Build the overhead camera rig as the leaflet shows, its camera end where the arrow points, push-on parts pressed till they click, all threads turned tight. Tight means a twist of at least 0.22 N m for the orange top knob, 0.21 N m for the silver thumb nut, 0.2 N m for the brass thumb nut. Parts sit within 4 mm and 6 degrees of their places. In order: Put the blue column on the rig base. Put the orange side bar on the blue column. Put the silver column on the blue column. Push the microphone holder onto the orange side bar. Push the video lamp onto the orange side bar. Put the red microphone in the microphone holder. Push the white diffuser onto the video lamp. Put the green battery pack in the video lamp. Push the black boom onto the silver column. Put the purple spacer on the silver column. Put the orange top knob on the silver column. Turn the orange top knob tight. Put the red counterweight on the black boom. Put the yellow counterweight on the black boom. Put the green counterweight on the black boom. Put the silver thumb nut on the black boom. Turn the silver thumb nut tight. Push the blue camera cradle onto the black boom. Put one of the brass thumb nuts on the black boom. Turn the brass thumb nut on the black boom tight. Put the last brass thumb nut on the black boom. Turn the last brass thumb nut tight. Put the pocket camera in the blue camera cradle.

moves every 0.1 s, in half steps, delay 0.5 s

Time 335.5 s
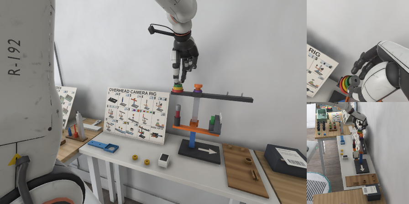C519 R527524418500600501536499593030t525538676i535591678m504589677r486559588l469557580e466456296

R500498497t500506500i500494500m500495500
Rt500501499
Ri500499500m500495500
Rt500509498i499496499m500498499
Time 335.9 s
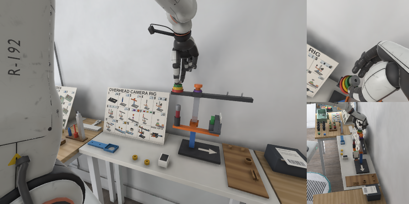C519 R527524417500600501536499593034t522539676i533594678m509593678r486557593l470555584e466456296

Rt502524493i499490496m500492496r500501497l500501497
Rt503535488i498484494m499487493r500500496l501500496
Rr500500496l501501496
R500498497500502500500i497483495m499486494r500500496l501501496
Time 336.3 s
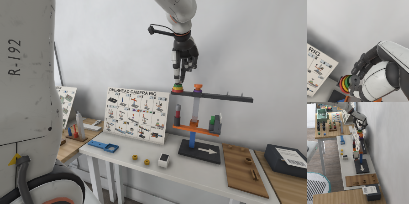C519 R528524417500600500536500593024t521543677i534589679m509588678r486557594l470555584e466456296

R500496497500512500500t504533488r500500496l501501496
R500496497500522500500m500486494r500501496
R499496498500526500500t505534487i496483494m499485493r500501496l500501497
R499496498500528500500t506535487r500501496l500501497
